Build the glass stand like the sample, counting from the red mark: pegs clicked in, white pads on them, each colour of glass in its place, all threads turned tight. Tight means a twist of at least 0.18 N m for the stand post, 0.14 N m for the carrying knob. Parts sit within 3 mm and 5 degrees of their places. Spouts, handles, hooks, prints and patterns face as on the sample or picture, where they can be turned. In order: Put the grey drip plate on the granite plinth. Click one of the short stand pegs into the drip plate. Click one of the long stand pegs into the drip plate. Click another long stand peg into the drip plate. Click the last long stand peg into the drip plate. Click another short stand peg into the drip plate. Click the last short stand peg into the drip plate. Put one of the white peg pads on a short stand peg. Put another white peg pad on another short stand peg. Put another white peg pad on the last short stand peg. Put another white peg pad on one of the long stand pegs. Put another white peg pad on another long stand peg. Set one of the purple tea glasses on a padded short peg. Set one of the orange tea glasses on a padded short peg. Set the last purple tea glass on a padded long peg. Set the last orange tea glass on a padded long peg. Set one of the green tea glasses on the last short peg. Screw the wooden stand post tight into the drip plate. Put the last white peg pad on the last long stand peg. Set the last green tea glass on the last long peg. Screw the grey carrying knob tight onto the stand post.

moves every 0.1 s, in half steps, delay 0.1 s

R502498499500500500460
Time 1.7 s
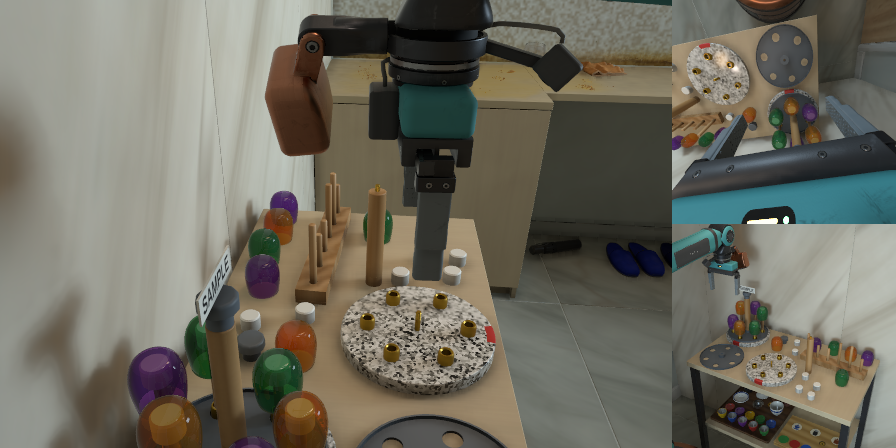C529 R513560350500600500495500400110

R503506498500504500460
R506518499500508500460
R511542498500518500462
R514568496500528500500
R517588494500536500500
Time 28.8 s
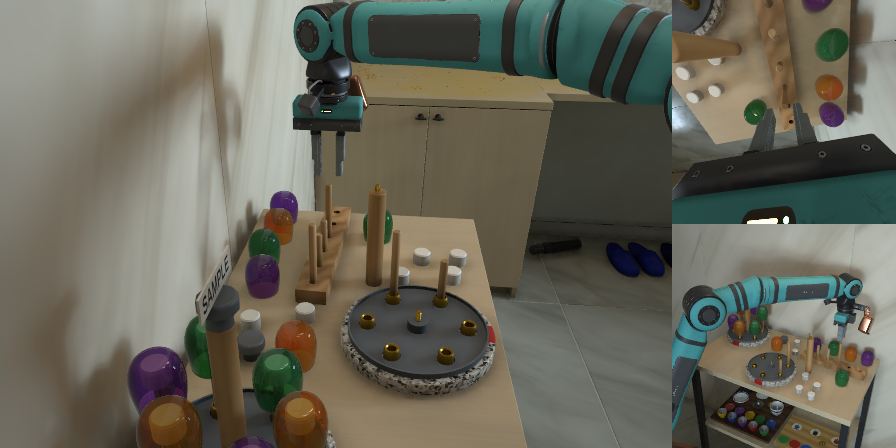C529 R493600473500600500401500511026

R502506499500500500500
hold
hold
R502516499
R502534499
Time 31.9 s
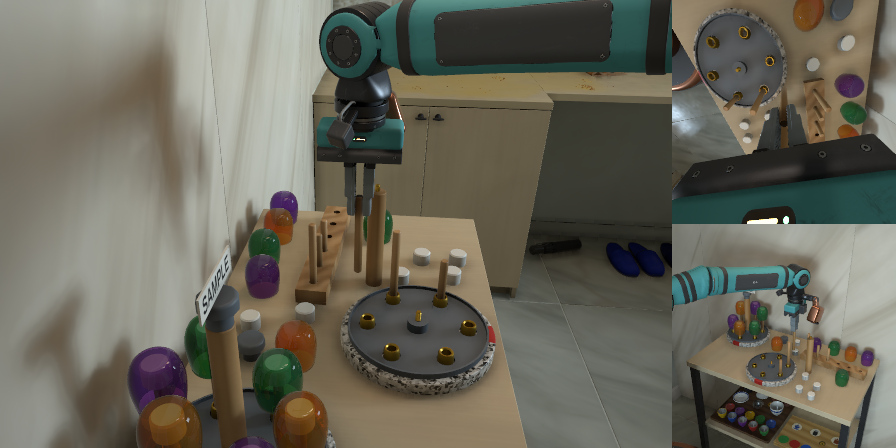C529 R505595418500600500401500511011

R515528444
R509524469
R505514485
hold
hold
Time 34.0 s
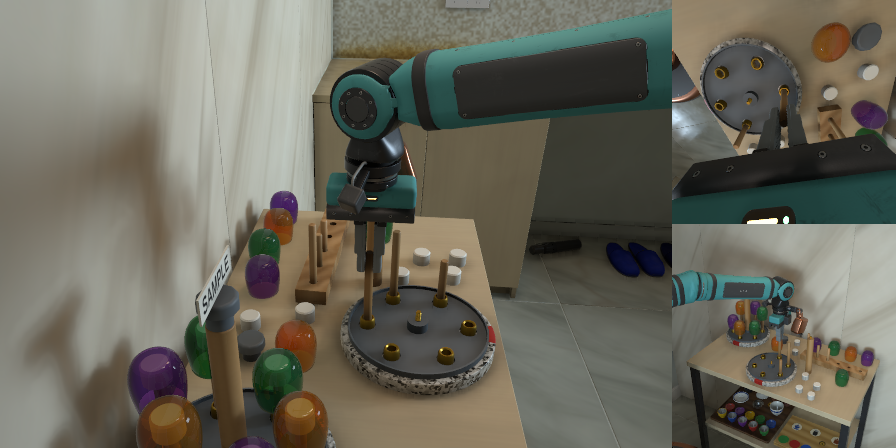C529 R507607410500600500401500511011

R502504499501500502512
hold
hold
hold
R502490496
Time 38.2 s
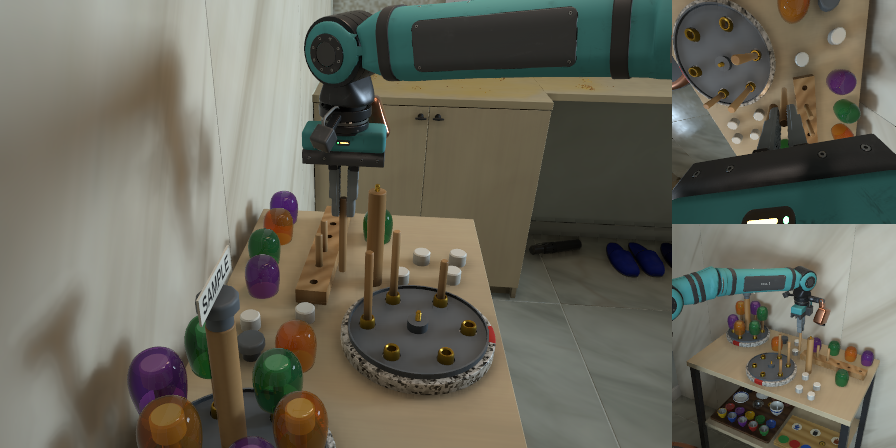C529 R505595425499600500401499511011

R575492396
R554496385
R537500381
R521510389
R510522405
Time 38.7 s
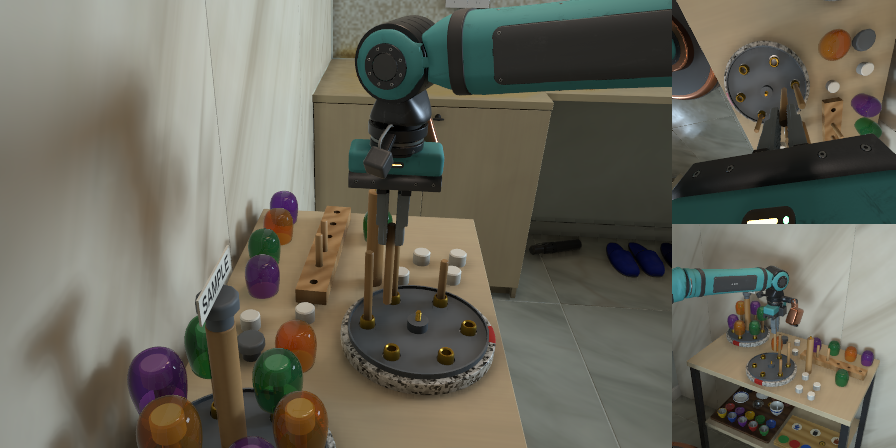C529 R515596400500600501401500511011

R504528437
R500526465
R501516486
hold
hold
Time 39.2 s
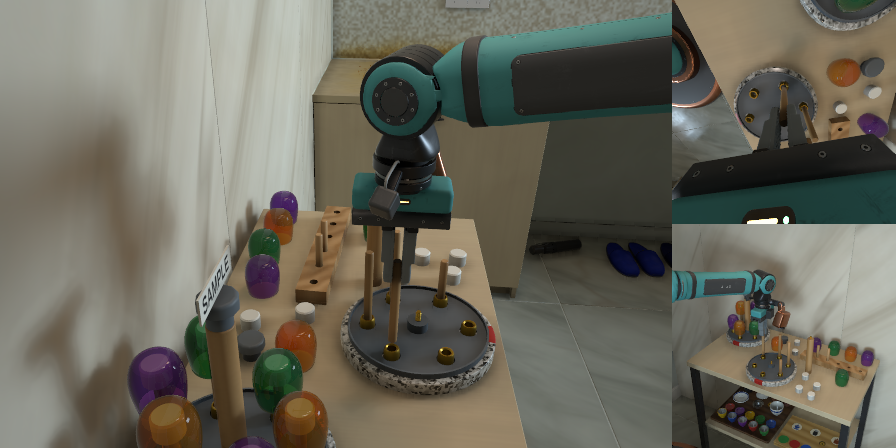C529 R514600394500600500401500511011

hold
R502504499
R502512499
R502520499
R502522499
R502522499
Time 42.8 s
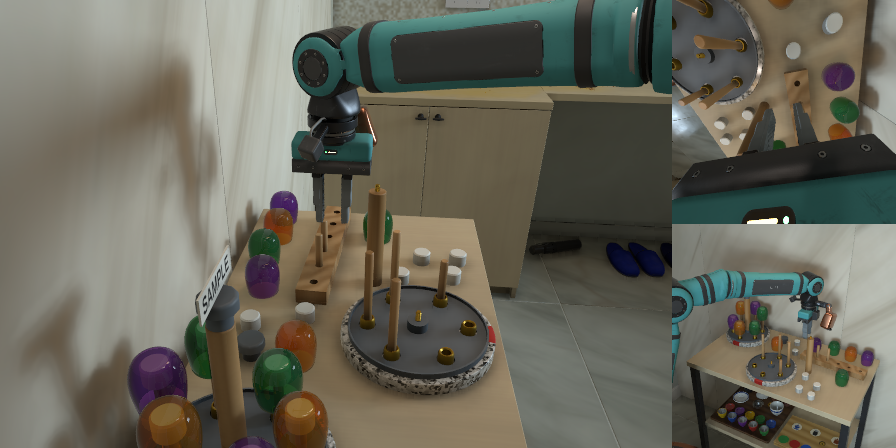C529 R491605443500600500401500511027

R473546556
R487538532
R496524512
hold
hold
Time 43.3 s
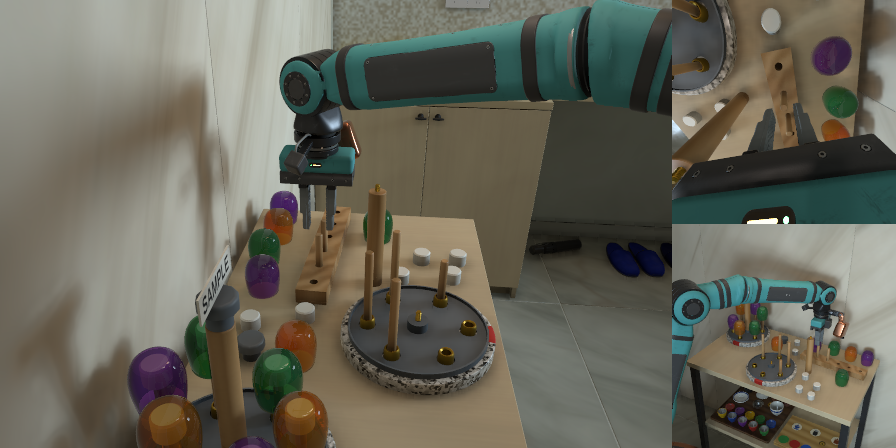C529 R489612449500600500401500511027

hold
R501514497
R502534499
R502548499
R503546498
R502530496
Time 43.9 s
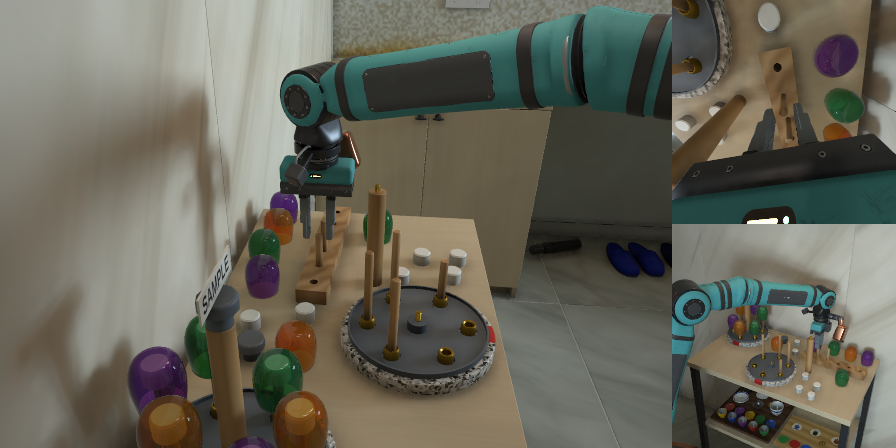C529 R489620449500600500401500511027

R502512496500500500474
hold
R502498499500498500500
hold
R502496499
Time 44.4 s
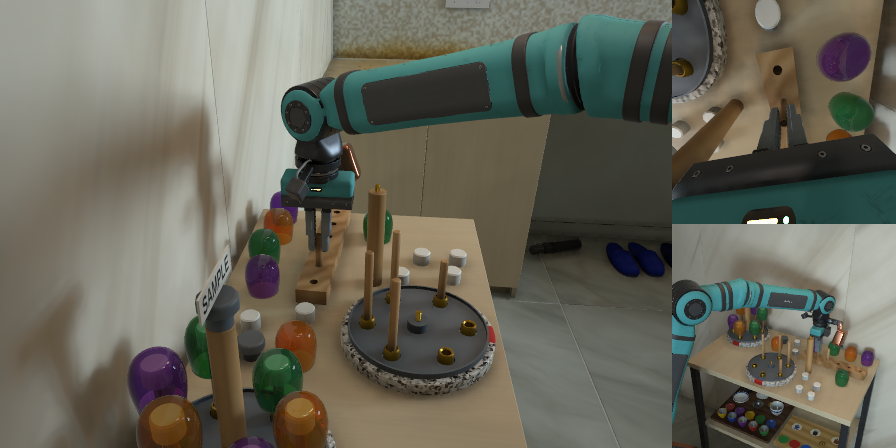C529 R489622449500600500401500510011

R502484499
R502466499
R504440495
R511418487
R525406468
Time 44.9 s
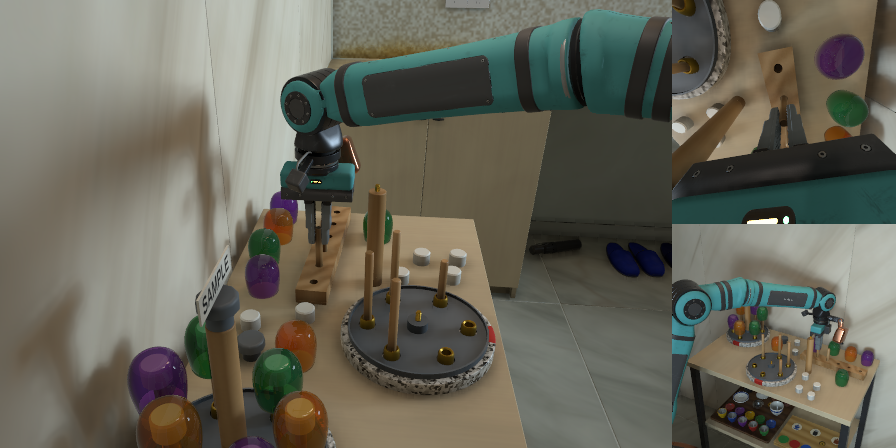C529 R489615449500600500401500510011

R542408446
R557424425
R570442411
R578464401
R580476397
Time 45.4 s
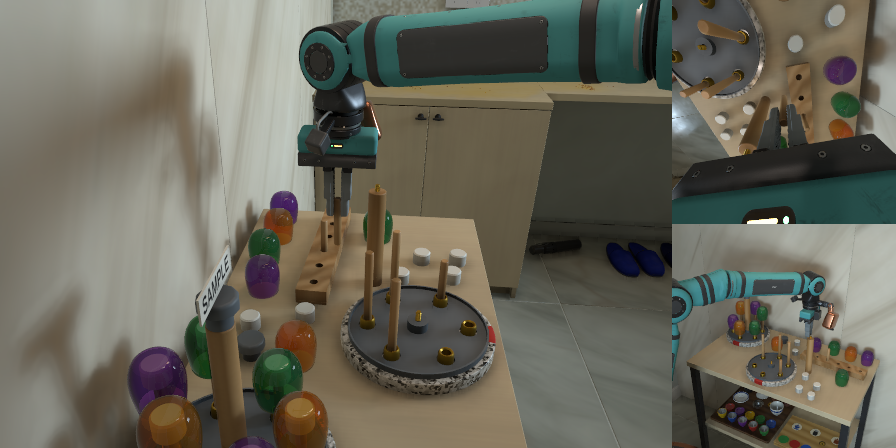C529 R500599434500600500401500510011

R581486394
R581492394
R581500394
R582508396
R581522399
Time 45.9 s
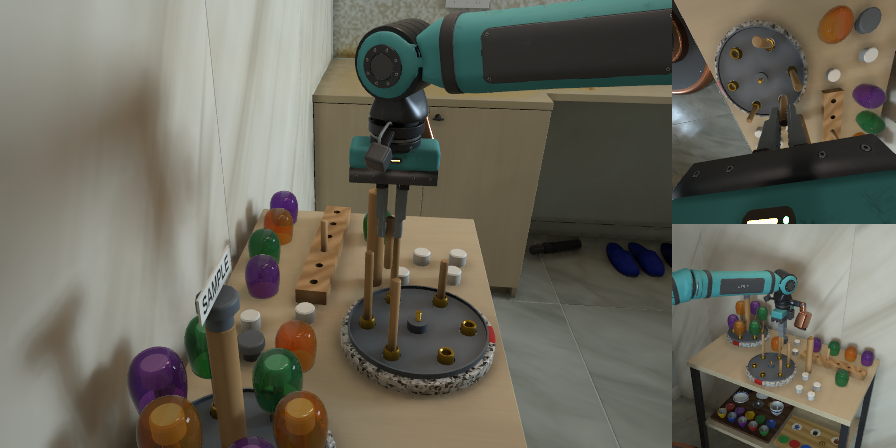C529 R518597411500600500401500510011

R574534403
R561552420
R546560441
R527556467
R513540483
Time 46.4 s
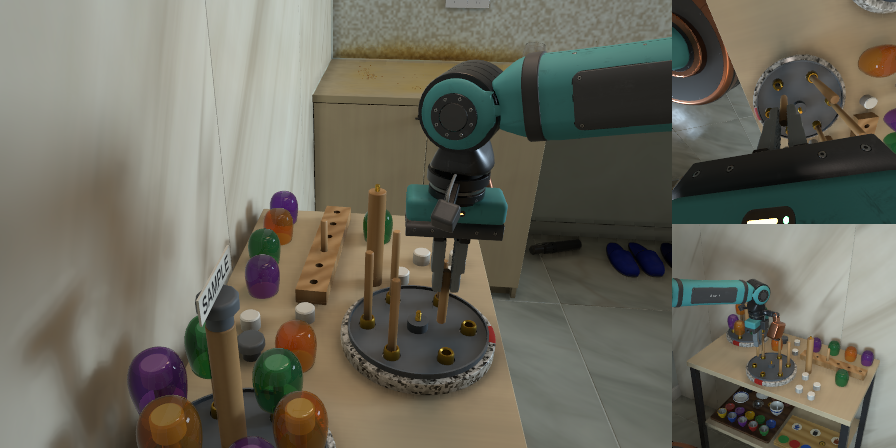C529 R531607393500600500401500510011

R506522494
hold
hold
hold
R499504498
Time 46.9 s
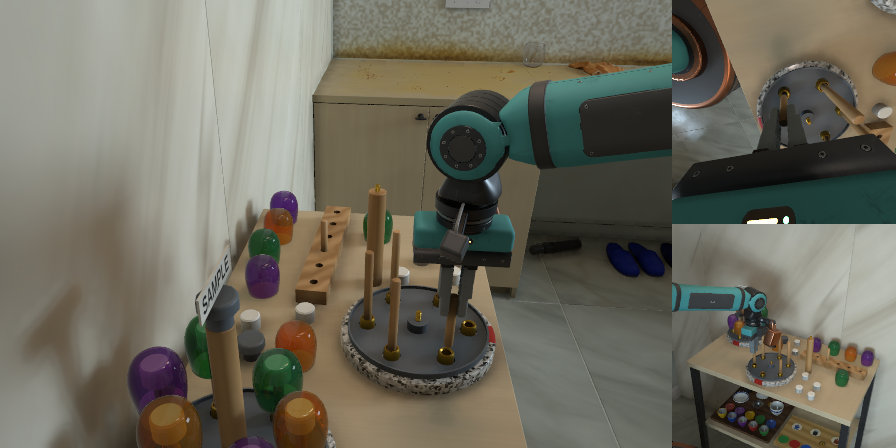C529 R532612392500600500401500510011

R499512498
R499518498
R500522500
R502522499
R502524499
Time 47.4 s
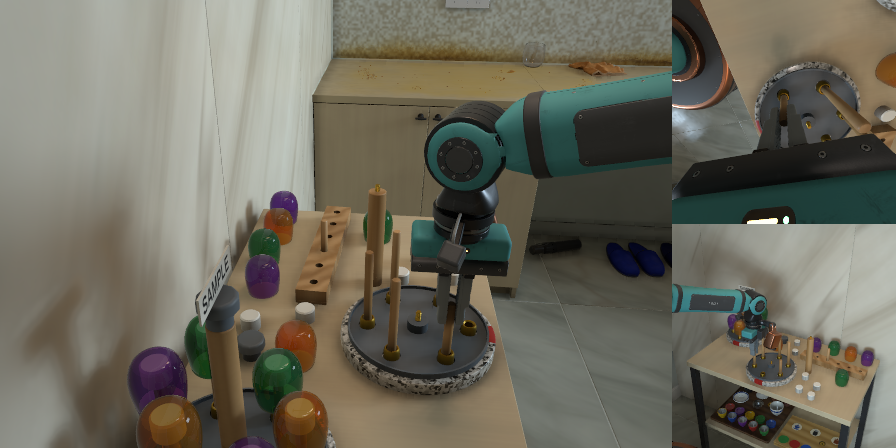C529 R532616392500600500401500510011

R502526499
R502528499
R502524499
hold
R502510499
R502504499
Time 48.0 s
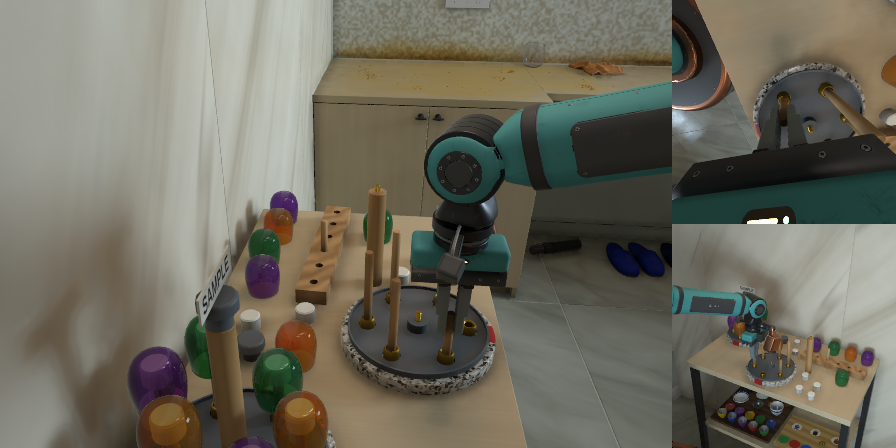C529 R532618392500600500401500510011

hold
hold
hold
R502502499500502500512
hold
R502500499
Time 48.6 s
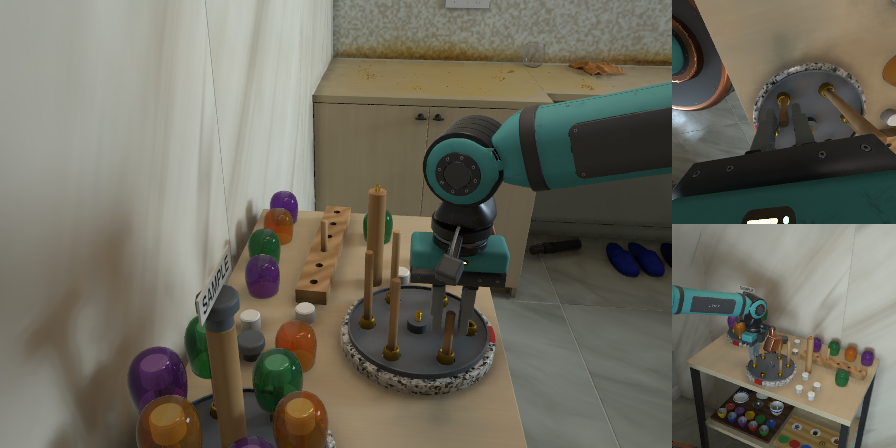C529 R532619392500600500401500511023

hold
R502490499
R502476499
R500450500
R498424501
R487408510
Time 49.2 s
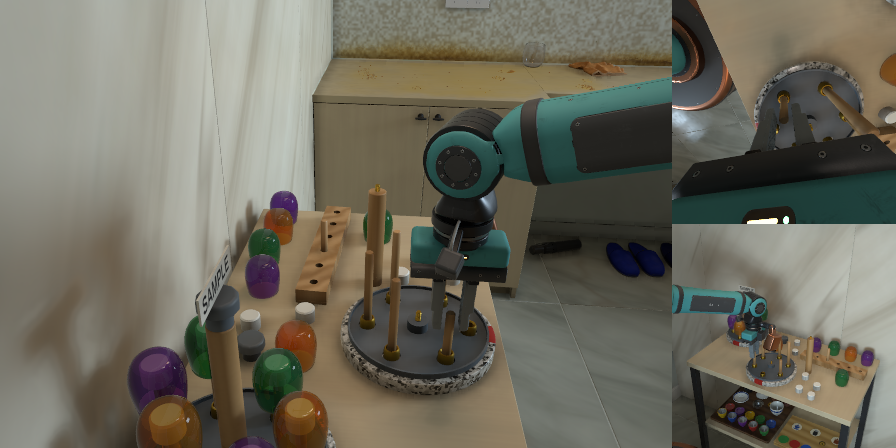C529 R532614392500600500401500511023

R470408521
R447424540500500500504
R427446557
R416468573
R412488582
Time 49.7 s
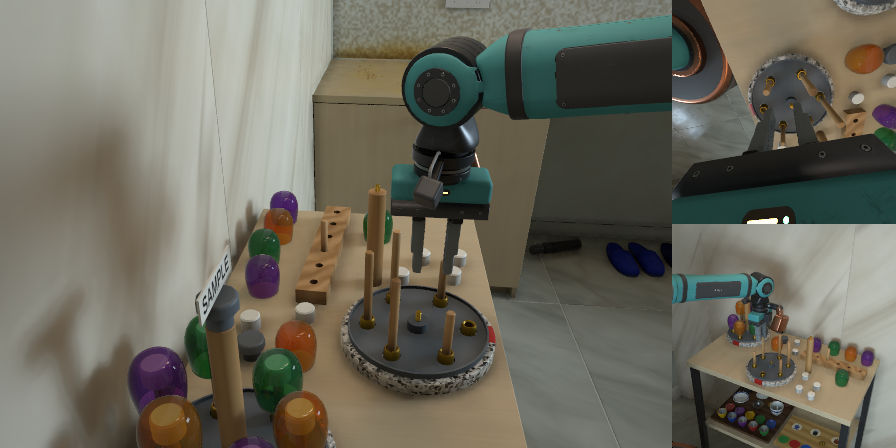C529 R522597400500600500401500511027

R415502592
R420514596
R428522600
R435526605
R443528610
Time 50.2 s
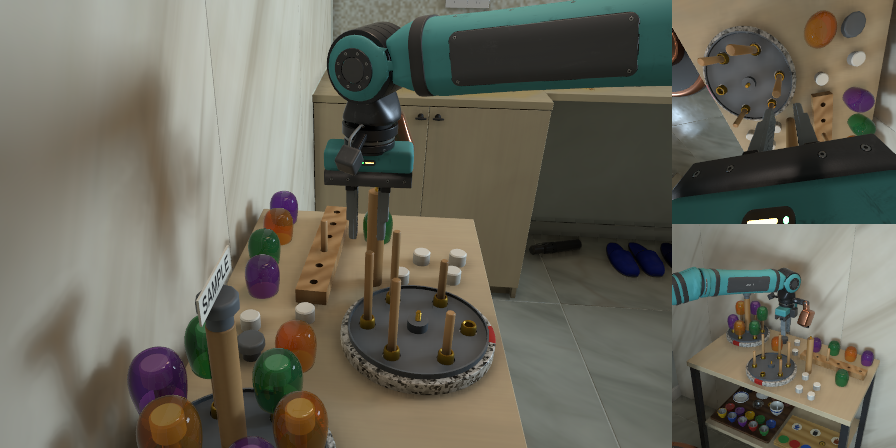C529 R503599421501600500401501511027

R451528612
R458528615
R466528617
R475530612
R483530599
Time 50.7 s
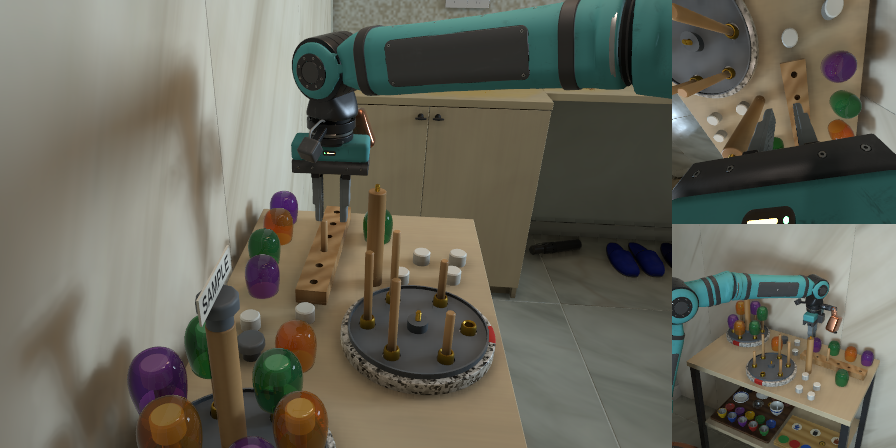C529 R492607450500600500401500511027

R490528576
R494524548
R499518524
hold
hold
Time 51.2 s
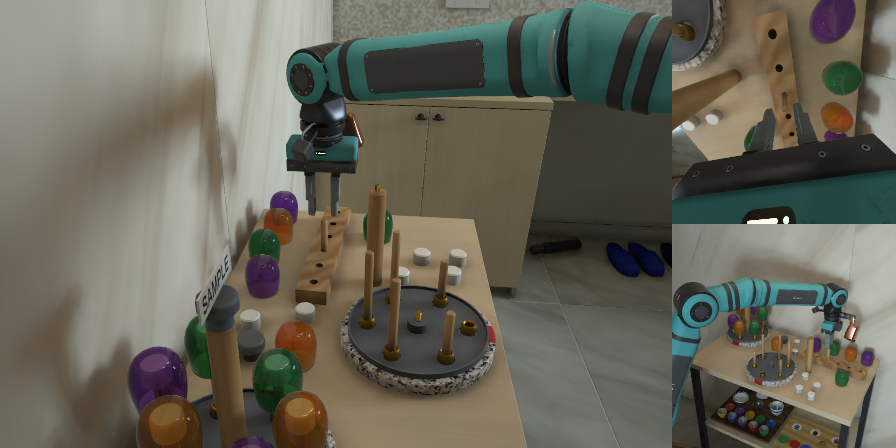C529 R491612461500600500401500511027

hold
R502516499
R502534499
R502546499
R503544498
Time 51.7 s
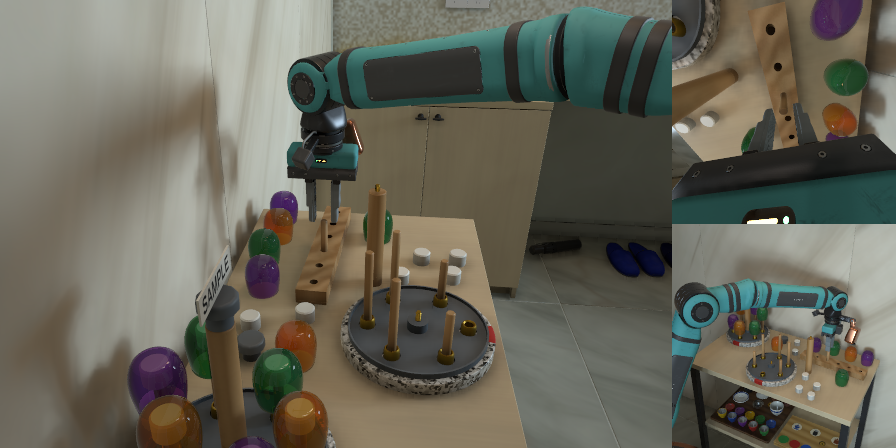C529 R491617461500600500401500511027

R503530498
R502514499500500500474
R502504499
hold
hold
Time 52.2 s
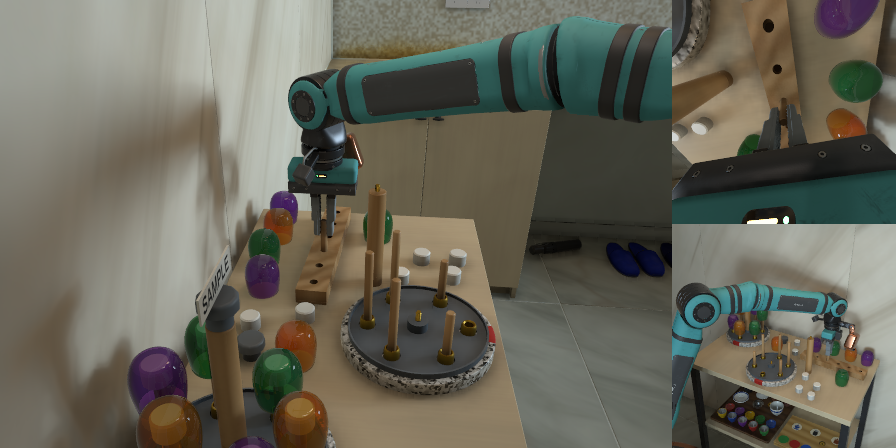C529 R491622461500600500401500511010

R501496497
R501486497
R503470498
R511448498
R522434498
R551432495
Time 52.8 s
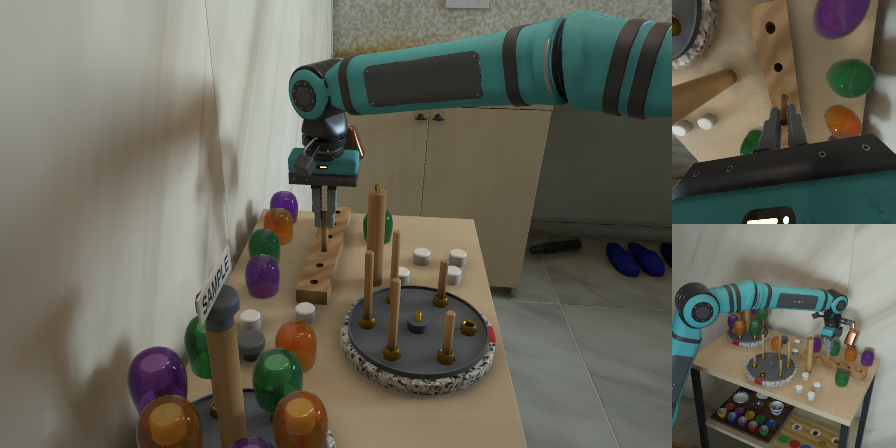C529 R493613461500600500401500511010

R582438492
R608452485
R618464479
R619478465
R617486454
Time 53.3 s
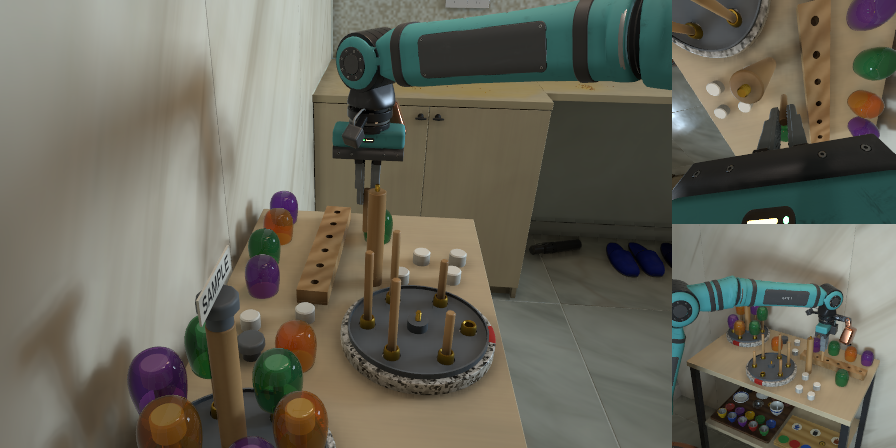C529 R517605457500600500401500511010

R611492439
R603494427
R588498411
R577498399
R560500388
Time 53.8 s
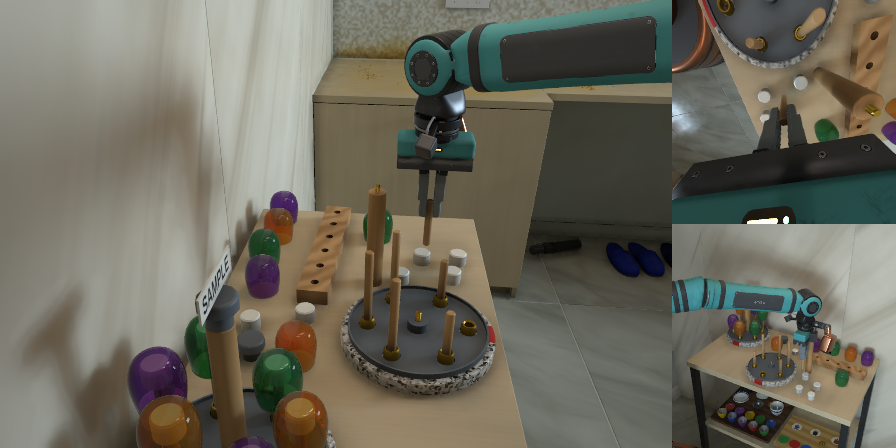C529 R537605438500600500401500511010

R549500381
R533502377
R523506376
R512516389
R506524407498500501500
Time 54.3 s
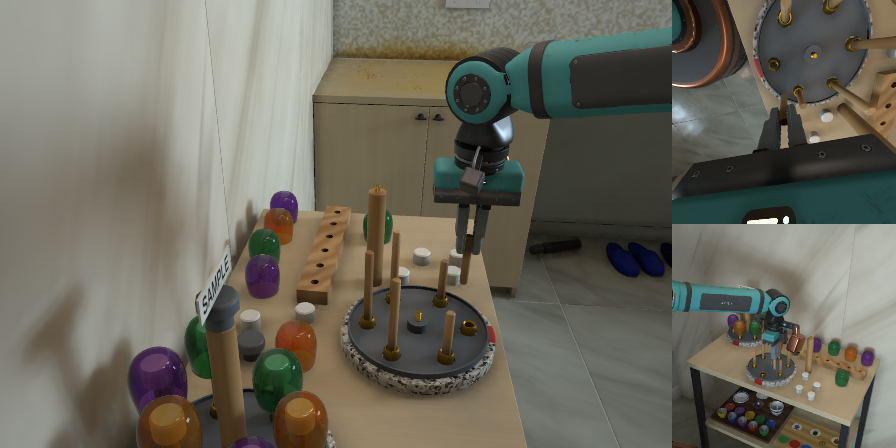C529 R543607412500600501401500511010

R501528441
R499526468
R500518488
hold
hold
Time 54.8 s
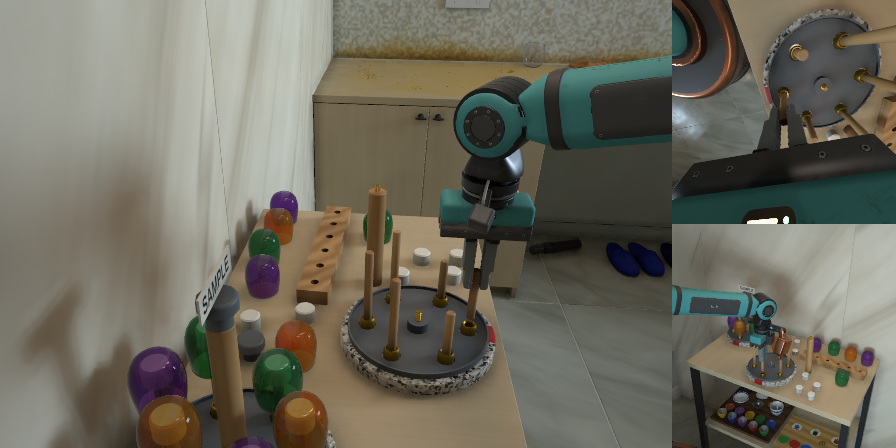C529 R543611406500600500401500511010

hold
R502504499
R503512501
R503520501
R501522502
R500524500
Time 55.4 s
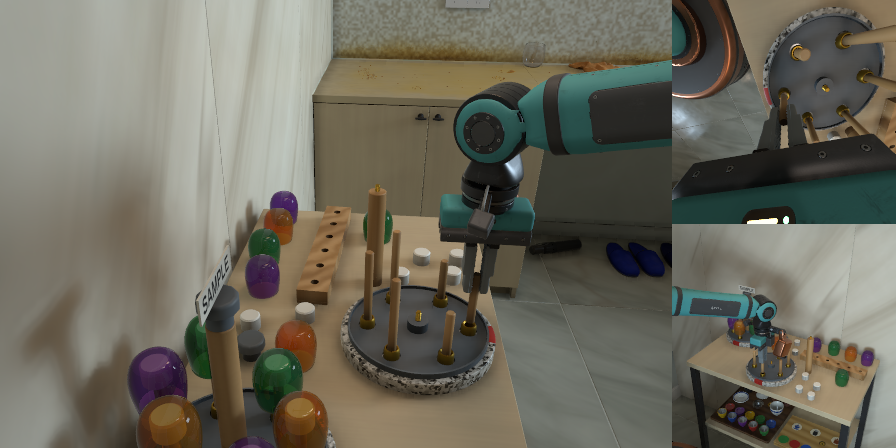C529 R543614407500600500401500511010

R502524499
R502528499
R502528499
R502526499
hold
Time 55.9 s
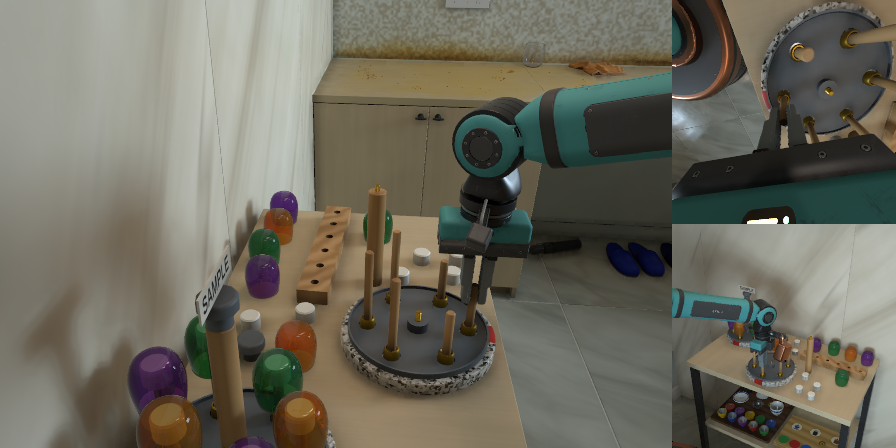C529 R543618407500600500401500511010

R502512499
R502506499
R502504499
hold
hold
R502504499500500500512
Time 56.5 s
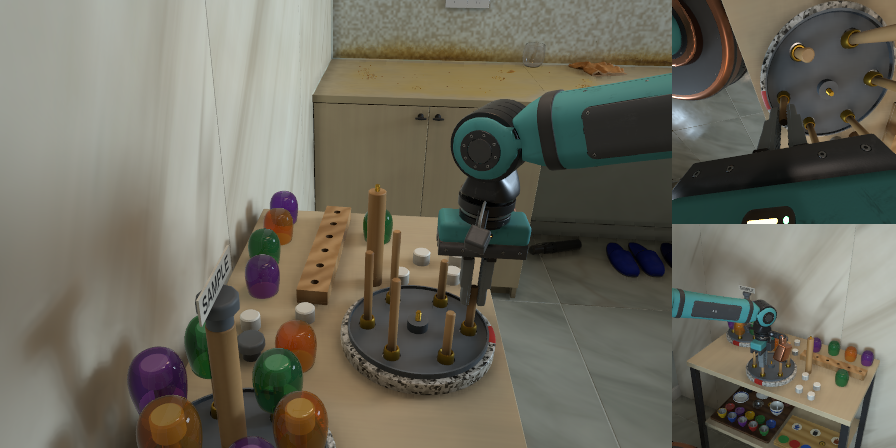C529 R543618407500600500401500511010

hold
hold
hold
R503494498
R503484498
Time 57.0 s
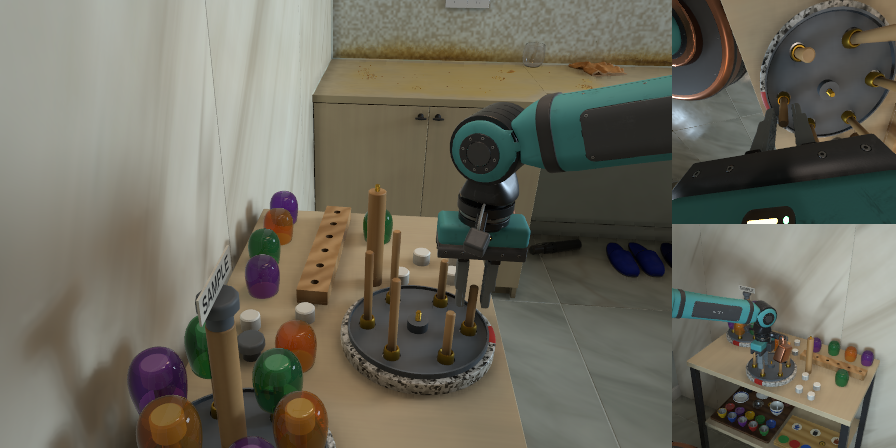C529 R543619407500600500401500511022

R502470499
R501450502
R501442509
R503450531
R504470561500500500522
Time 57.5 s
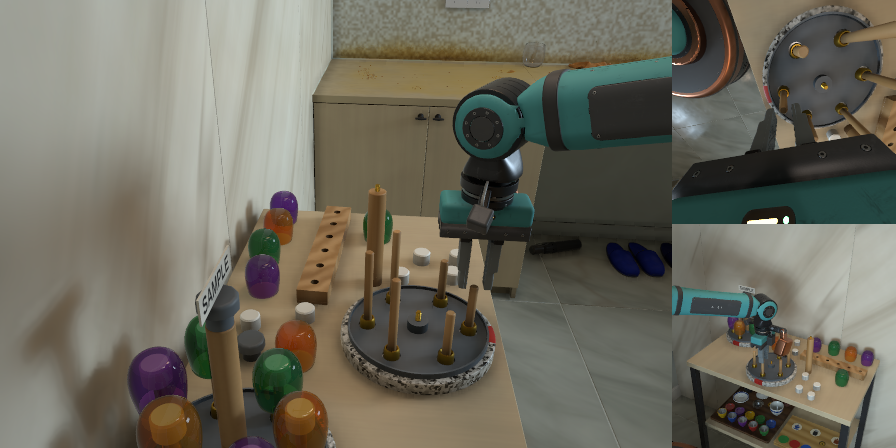C529 R543610408500600500401500511022

R506488590
R507500611
R508508620
R508520620
R507542608
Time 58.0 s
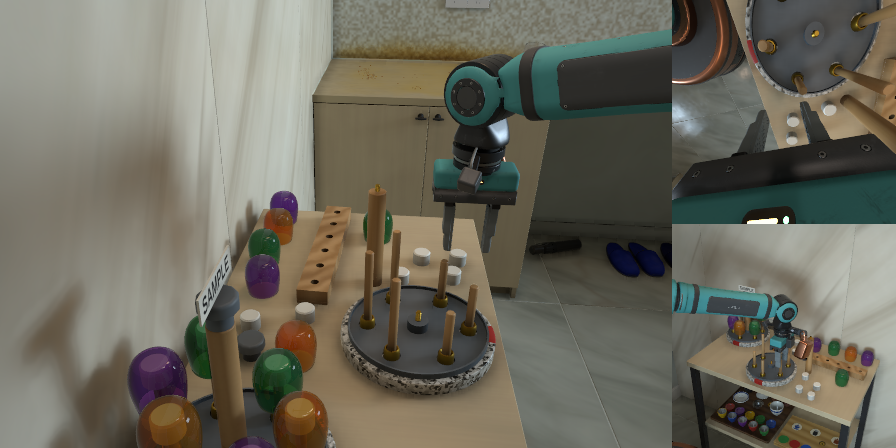C529 R544610432500600499401500511044

R507562592
R505576565
R503576540
R503562517
R503542505
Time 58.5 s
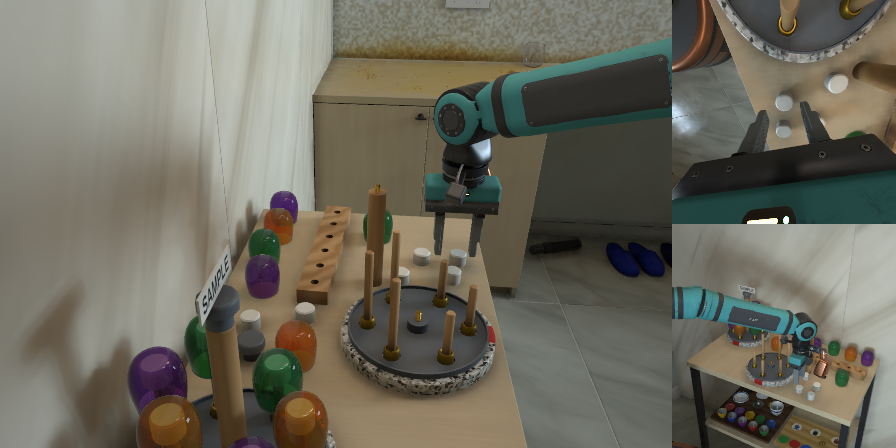C529 R545626447500600499401500511044

R502520499
hold
hold
hold
R501510497
R501524497
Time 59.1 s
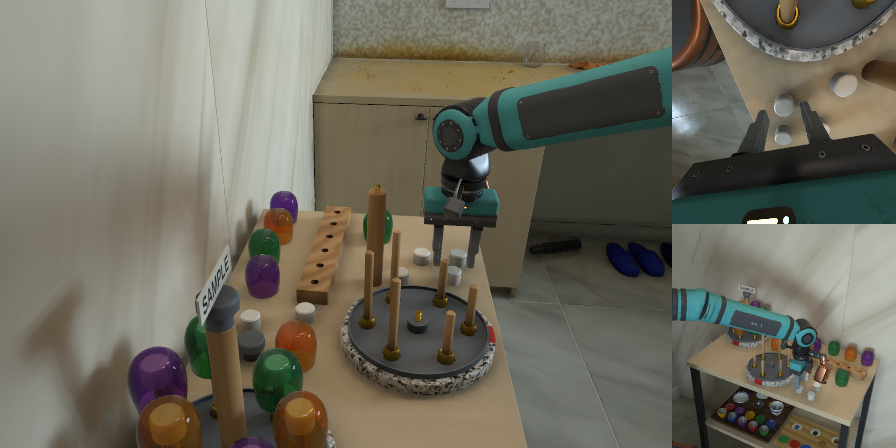C529 R545629447500600500401500511044

R501536497
R502534499
R502524499
R502510499501500502479
hold
